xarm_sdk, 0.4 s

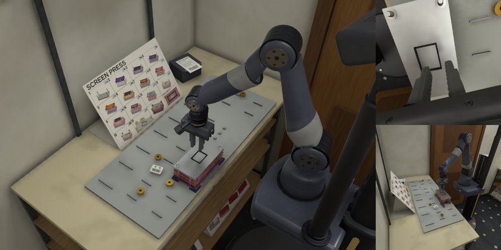R 431 96 129, 0 1 -100, 100 8 0, 24. Base. Camera -93 852 1153, 42 -57 -71, -80 -60 -1
arm.set_servo_cartesian([431.2, 96.4, 129.5, -179.8, -0.6, 94.8])
arm.set_gripper_position(182)
base.move(0.0, 0.0, 0.0)

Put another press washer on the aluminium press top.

arm.set_servo_cartesian([484.3, 7.9, 123.2, -180.1, 0.0, 98.1])
base.move(0.2, -0.1, 0.0)
